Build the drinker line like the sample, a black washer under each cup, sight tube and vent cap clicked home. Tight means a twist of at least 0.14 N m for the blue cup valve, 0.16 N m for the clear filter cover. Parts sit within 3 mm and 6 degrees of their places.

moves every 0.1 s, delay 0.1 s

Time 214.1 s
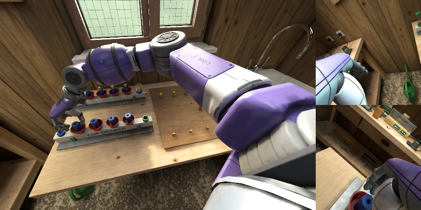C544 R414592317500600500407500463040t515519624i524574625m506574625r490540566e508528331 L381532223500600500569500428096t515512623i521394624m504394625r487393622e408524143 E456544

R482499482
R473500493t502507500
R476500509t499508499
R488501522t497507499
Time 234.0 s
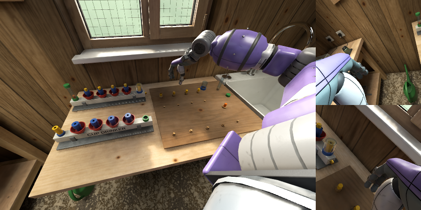C544 R527578383500600500446500584052t515513624i524580625m506580625r490540566e596532312 L381532223500600500569500428096t515512623i521394624m504394625r487393622e408524143 E456544

R549506526500502500500
R550507527500503499500
R548508526
R547510526501502500500
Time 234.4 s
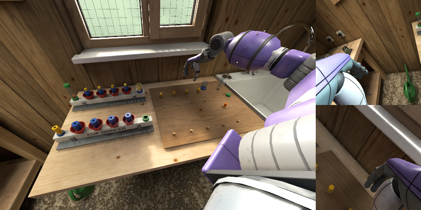C544 R549581395500600499449501586052t515513624i524580625m506580625r490540566e598534310 L381531223500600500569500428096t515512623i521394624m504394625r487393622e408524143 E456544

R547513525501502500500
R546517524500502499500
R540521522500502499500
R532523517
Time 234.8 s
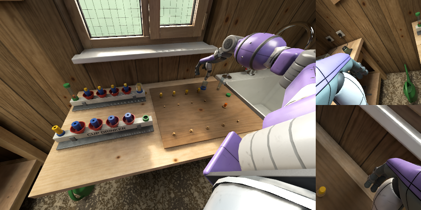C544 R569586406500600499451501587052t515513624i524580625m506580625r490540566e595532313 L381531223500600500569500428096t515512623i521394624m504394625r487393622e408524143 E456544

R521520511501501499500
R510516506
R503509502501501500500
hold
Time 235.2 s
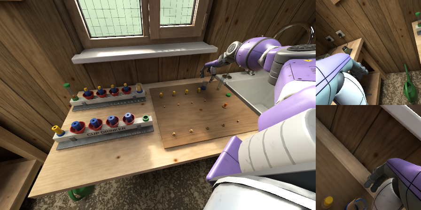C544 R578595411500600500453501588052t515513624i524580625m506580625r490540566e589531319 L381531223500600500569500428096t515512623i521394624m504394625r487393622e408524143 E456544

hold
R499500500
hold
hold
R499507500t500507500i500495500m500495500
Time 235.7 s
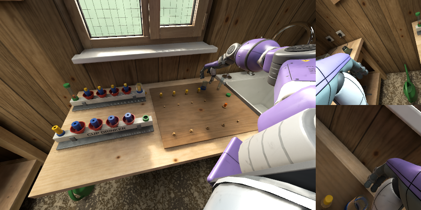C544 R578596411500600500453500588052t515513624i524580625m506580625r490540566e589531319 L381531223500600500569500428096t515512623i521394624m504394625r487393622e408524143 E456544

R498513500t500512500i500489500m500489500
R499516500t500513500i500488500m500488500
R500515500t500504500i500495500m500495500
R501509500t500504499i500499500m500498499r500500499
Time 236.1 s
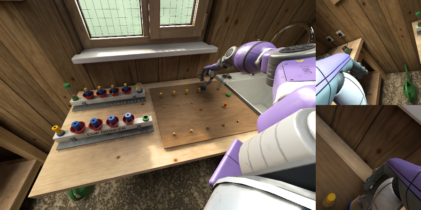C544 R578600411500600500453500588033t515523624i524571625m506571625r490540566e587532320 L381531223500600500569500428096t515512623i521394624m504394625r487393622e408524143 E456544

Rt501508498i499498499m500497498r500500497
Rt501512497i499496499m500496498
Rt501510498m500495499r500500497
Rt500510498i499494499m500494499r500500497
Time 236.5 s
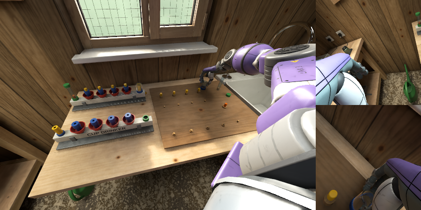C544 R578602411500600500453500588029t515526624i523570625m506570624r490541563e586532320 L381531223500600500569500428096t515512623i521394624m504394625r487393622e408524143 E456544

hold
R499499500t500510498r500500497
R499491500t501511498r500501497
R497481498500499500500
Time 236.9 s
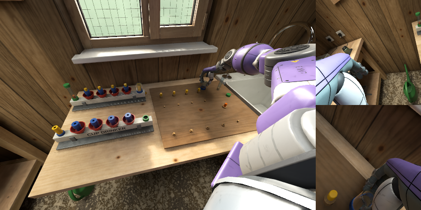C544 R578602411500600500453500588028t515526624i523569625m506569625r490541560e587532320 L381531223500600500569500428096t515512623i521394624m504394625r487393622e408524143 E456544

R489472494500498500500i500495499r500501497
R480466489499496500500
R470465484499494500500t500512497i500494499m500494498r500501498
R462470480500493500500i499494499
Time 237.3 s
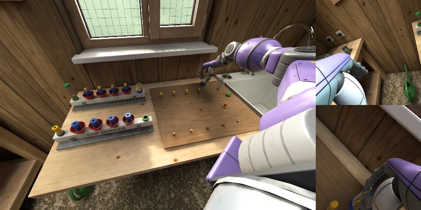C544 R573591408500600500450500587028t515526624i524569625m506569625r490542557e592531316 L381531223500600500569500428096t515512623i521394624m504394625r487393622e408524143 E456544

R456476477500492500500r500501499
R454481475500491500500t501512497
R452485474500491500500
R450488473499490501500
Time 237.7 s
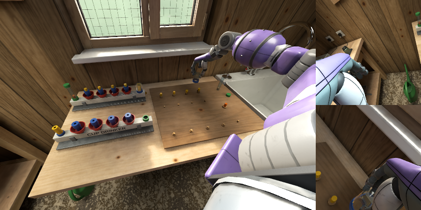C544 R556580399501600500441500581028t515526624i524569625m506569625r490543555e597532311 L381531223500600500569500428096t515512623i521394624m504394625r487393622e408524143 E456544

R450490473499490501500
R451492475499491501500
R450493474500490500500
R450494473500490500500
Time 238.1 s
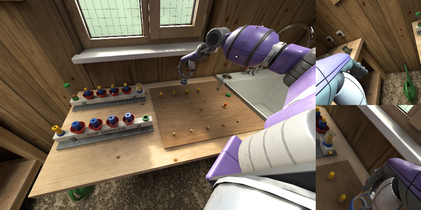C544 R534576387500600500430500572028t515526624i524569625m506569625r490543555e596531312 L381531223500600500569500428096t515512623i521394624m504394625r487393622e408524143 E456544

R450495473499491500500
R450495473499491501500
R451496474500490501500
R451496474500490500500
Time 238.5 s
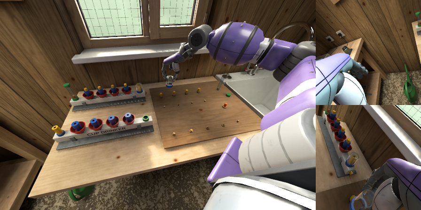C544 R513573375500600500421500561028t515526624i524569625m506569625r490543555e591529317 L381531223500600500569500428096t515512623i521394624m504394625r487393622e408524143 E456544

R450497474500491500500e477490518
R450497473499491501500e474488518 Le501499499
R451497474500490501500e471489518
R450499473500490500500e467491518
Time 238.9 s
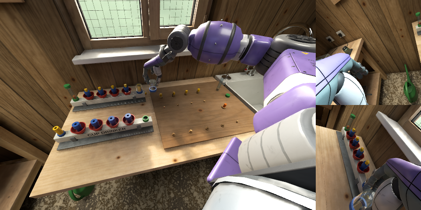C544 R491573364500600500413500549028t515526624i524569625m506569625r490543555e581526324 L381532223500600500569500428096t515512623i521394624m504394625r487393622e408525143 E456544

R450497474500491500500
R450499473500491500500
R451499474500491501500
R450499474500490501500e458491512
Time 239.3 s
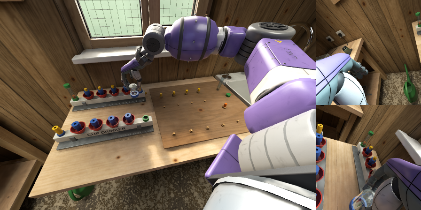C544 R470572353501600500407501537028t515526624i524569625m506569625r490543555e566522332 L381532223500600500569500428096t515512623i521394624m504394625r487393622e408524143 E456544

R451500474500490500500e455491509
R451500473500491500500e454493506
R450500473500491501500e453497504
R450501474500491501500e452498501
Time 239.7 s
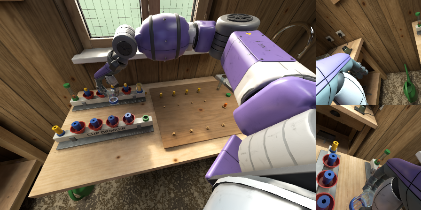C544 R448572341501600500403501523028t515526624i524569625m506569625r490543555e547519336 L381532223500600500569500428096t515512623i521394624m504394625r487393622e408524143 E456544

R450503473500490500500e451501498
R450500473500490501500e450499494
R451503473500491501500e452501491
R451505474500491501500e452505488
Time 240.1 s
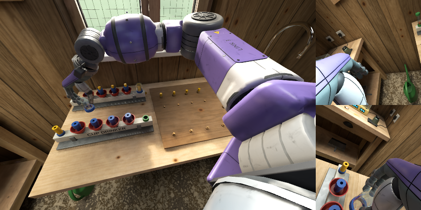C544 R427572329501600500400501508028t515526624i524569625m506569625r490543555e525518335 L381532223500600500569500428096t515512623i521394624m504394625r487393622e408524143 E456544

R453507475500491500500e451507484
R455507476500492500500
R461509479501493501500
R471516484501494501500
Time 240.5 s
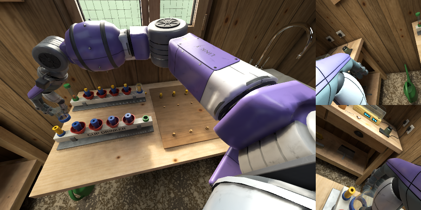C544 R406575318501600499400501495028t515526624i524569625m506569625r490543555e504521328 L381532223500600500569500428096t515512623i521394624m504394625r487393622e408524143 E456544

R485519492500497501500
R494525497
R499523501
R500519501
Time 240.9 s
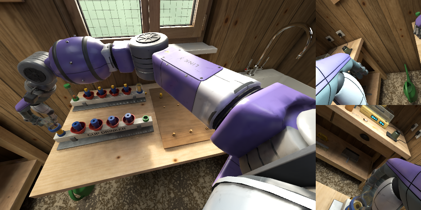C544 R398583314500600499401500490028t515526624i524569625m506569625r490543555e495528324 L381532223500600500569500428096t515512623i521394624m504394625r487393622e408525143 E456544

R501511500
hold
hold
hold
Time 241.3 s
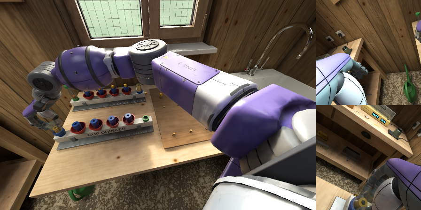C544 R398589314500600500401500490028t515526624i524569625m506569625r490543555e495531324 L381532223500600500569500428096t515512623i521394624m504394625r487393622e408525143 E456544

hold
R499501500
R499503500
R500504500
R500504500
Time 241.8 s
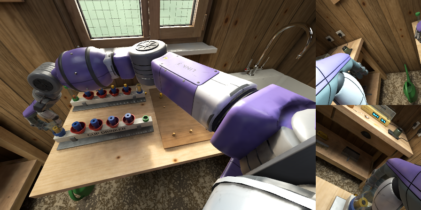C544 R398589314500600500401500490028t515526624i524569625m506569625r490543555e495531324 L381532223500600500569500428096t515512623i521394624m504394625r487393622e408525143 E456544

R500504500e499498500
R500504500
R500504500
R500500500 L500500500
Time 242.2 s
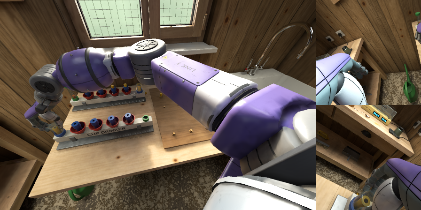C544 R398590314500600500401500490028t515526624i524568625m506568625r490543555e495530323 L381532223500600500569500428096t515512623i521394624m504394625r487393622e408524143 E456544

hold
R499500501
hold
hold
hold
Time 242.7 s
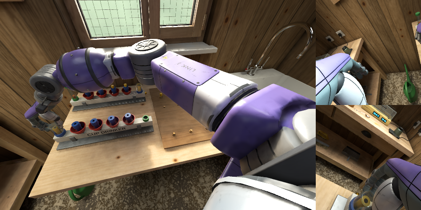C544 R398590314500600499401500490029t515524625i524568625m506569625r490543555e495531324 L381532223500600500569500428096t515512623i521394624m504394625r487393622e408524143 E456544

Rt501510498i499496499m500496499
Rt500504500i500498500m500499500
Rt500499500i500501500m500501500
Rt500499500m500501500
Rt500499500i500502500m500502500
Rt500498500i500503500m500503500
Rt500495500i500506500m500505500r500500501
Rt500491499i500509500m500508500r500499505
Rt500493500m500507500
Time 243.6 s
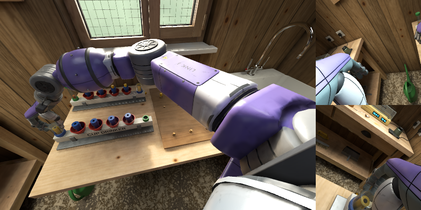C544 R398590314500600500401500490038t515520625i524573625m506573625r490543556e495531323 L381532223500600500569500428096t515512623i521394624m504394625r487393622e408524143 E456544

Rr500499505
Rr500499505
Rr500499505
R500499500r500499504
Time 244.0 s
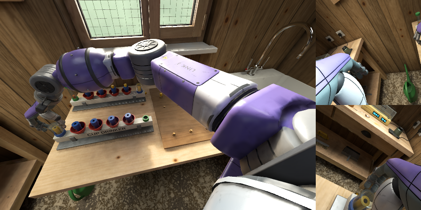C544 R398591314500600500401500490049t515514625i524579625m506579625r490541563e495531323 L381532223500600500569500428096t515512623i521394624m504394625r487393622e408524143 E456544

R495494500
R489489499
R485491489
R482497479
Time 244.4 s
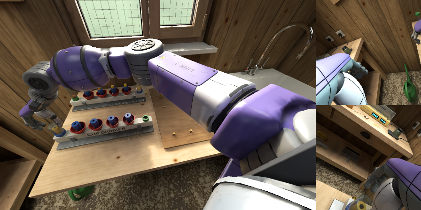C544 R395588313500600499400500490052t515512625i524579625m506579625r490540566e493530322 L381532223500600500569500428096t515512623i521394624m504394625r487393622e408524143 E456544

R475498484
R469499498t502511500
R476500516t497513499
R491502529t494511499
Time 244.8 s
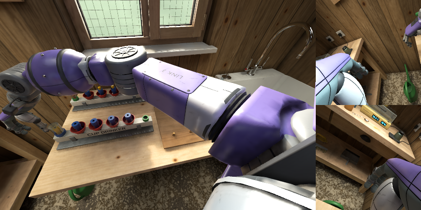C544 R384587309500600499401500490052t518512625i524579625m506579625r490540566e483532314 L381532223500600500569500428096t515512623i521394624m504394625r487393622e408524143 E456544

R509501527t498503499
R523500516t500498500e523495523
R527500499
R524500483t500497501
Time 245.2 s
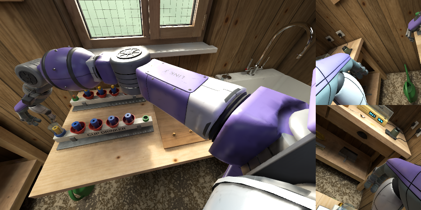C544 R389587318500600500400500490047t515517624i524579625m506579625r490540566e485533315 L381532223500600500569500428096t515512623i521394624m504394625r487393622e408525143 E456544

R509502473t502496501
R492502469t506497501
R476502480t508502501
R468502496t509509501
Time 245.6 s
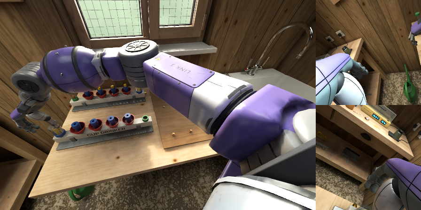C544 R391587309500600500401500490060t512504624i524579625m506579625r490540566e489530320 L381532223500600500569500428096t515512623i521394624m504394625r487393622e408525143 E456544

R475503515t503513500
R489503529t497513500
R508501528t496507499
R523500517t497501500e523496524
